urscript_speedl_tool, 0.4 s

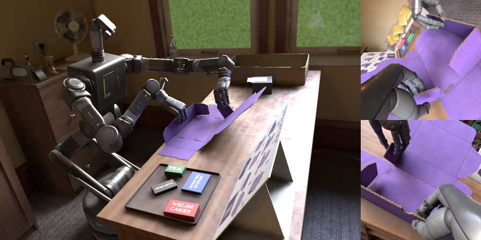R -61 614 1286, 15 96 21, 89 -4 -45, 0, tips 16 33 123, 20 45 123, 6 46 122, -12 46 120, -28 49 110. L 149 594 1357, 16 95 -27, 56 14 82, 22, tips 15 -29 124, 21 -65 126, 4 -66 125, -12 -66 122, -28 -68 109. Base. Camera 1446, -5 43 90, 99 12 0

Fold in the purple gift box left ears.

speedl(in_tool([0.000, 0.000, 0.000, 0.00, 0.00, 0.00]), a=5) # right
rq_move(255) # right
set_thumb([0.000, 0.000, 0.000]) # right
set_index([0.000, 0.000, 0.000]) # right
set_middle([0.000, 0.000, 0.000]) # right
set_ring([0.000, 0.000, 0.000]) # right
set_little([0.000, 0.000, 0.000]) # right
speedl(in_tool([0.000, -0.019, 0.000, -0.26, -0.01, -0.13]), a=5) # left
rq_move(236) # left
set_thumb([0.000, -0.008, 0.000]) # left
set_index([0.000, 0.016, 0.000]) # left
set_middle([0.000, 0.010, 0.000]) # left
set_ring([0.000, 0.013, 0.000]) # left
set_little([0.000, 0.013, 0.000]) # left
set_base([0.000, 0.000, 0.000])
